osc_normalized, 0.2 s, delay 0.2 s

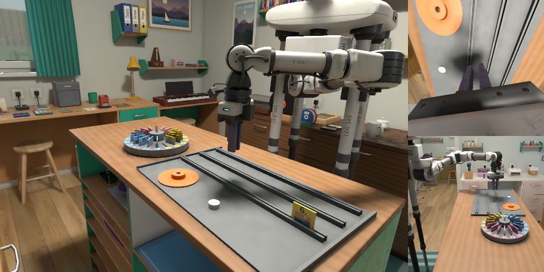R 730 -2 112, 1 0 -100, -99 -11 -1, 14. Base. Camera 1288 346 336, -74 -60 -29, -63 77 2

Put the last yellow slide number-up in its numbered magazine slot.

[0.099, 0.293, -0.004, 0.003, 0.003, -0.143, 0.75, 0.000, 0.000, 0.000]
